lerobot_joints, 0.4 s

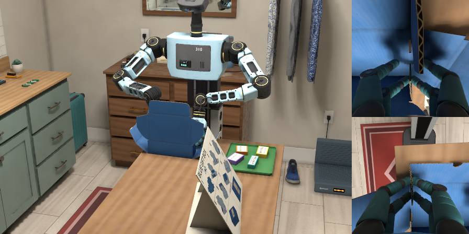R joints 53 29 -69 94 73 -102 -32, 397 -100 929, -29 -1 -96, -3 100 0, 0, tips 18 -4 130, 19 8 130, -19 9 130, -19 -3 130. L joints 58 42 -88 112 40 -76 -13, 459 124 902, 37 1 -93, -2 100 0, 44, tips 18 30 131, 19 -30 131, -19 -7 127, -19 7 127. Torso joints 788. Base. Camera 2436 726 1842, -88 -31 -36, -33 94 -1
{"right_j1.pos": 53.3, "right_j2.pos": 28.9, "right_j3.pos": -69.1, "right_j4.pos": 94.2, "right_j5.pos": 72.9, "right_j6.pos": -102.2, "right_j7.pos": -31.6, "right_grip.pos": 0, "right_thumb_x.pos": 18.4, "right_thumb_y.pos": -4.1, "right_thumb_z.pos": 129.8, "right_index_x.pos": 18.6, "right_index_y.pos": 7.8, "right_index_z.pos": 130.3, "right_middle_x.pos": -18.6, "right_middle_y.pos": 8.8, "right_middle_z.pos": 130.2, "right_ring_x.pos": -18.6, "right_ring_y.pos": -3.1, "right_ring_z.pos": 130.0, "left_j1.pos": 58.2, "left_j2.pos": 41.9, "left_j3.pos": -87.6, "left_j4.pos": 112.1, "left_j5.pos": 39.6, "left_j6.pos": -76.2, "left_j7.pos": -12.6, "left_grip.pos": 39, "left_thumb_x.pos": 18.5, "left_thumb_y.pos": 30.0, "left_thumb_z.pos": 131.0, "left_index_x.pos": 18.6, "left_index_y.pos": -29.8, "left_index_z.pos": 130.9, "left_middle_x.pos": -18.6, "left_middle_y.pos": -6.6, "left_middle_z.pos": 126.5, "left_ring_x.pos": -18.6, "left_ring_y.pos": 6.7, "left_ring_z.pos": 126.9, "t1.pos": 787.6, "forward.pos": 0.0, "left.pos": 0.0, "turn_left.pos": 0.0}

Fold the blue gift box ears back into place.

{"right_j1.pos": 54.3, "right_j2.pos": 27.7, "right_j3.pos": -69.6, "right_j4.pos": 91.0, "right_j5.pos": 75.0, "right_j6.pos": -102.8, "right_j7.pos": -32.8, "right_grip.pos": 0, "right_thumb_x.pos": 18.5, "right_thumb_y.pos": 24.7, "right_thumb_z.pos": 108.0, "right_index_x.pos": 18.6, "right_index_y.pos": -33.4, "right_index_z.pos": 92.8, "right_middle_x.pos": -18.6, "right_middle_y.pos": -33.6, "right_middle_z.pos": 92.7, "right_ring_x.pos": -18.6, "right_ring_y.pos": 36.9, "right_ring_z.pos": 91.8, "left_j1.pos": 58.1, "left_j2.pos": 41.8, "left_j3.pos": -87.6, "left_j4.pos": 111.6, "left_j5.pos": 40.0, "left_j6.pos": -76.1, "left_j7.pos": -13.0, "left_grip.pos": 39, "left_thumb_x.pos": 18.5, "left_thumb_y.pos": 30.2, "left_thumb_z.pos": 131.0, "left_index_x.pos": 18.6, "left_index_y.pos": -29.4, "left_index_z.pos": 130.8, "left_middle_x.pos": -18.6, "left_middle_y.pos": 9.3, "left_middle_z.pos": 117.4, "left_ring_x.pos": -18.6, "left_ring_y.pos": -9.5, "left_ring_z.pos": 117.8, "t1.pos": 787.5, "forward.pos": 0.1, "left.pos": 0.0, "turn_left.pos": 0.0}
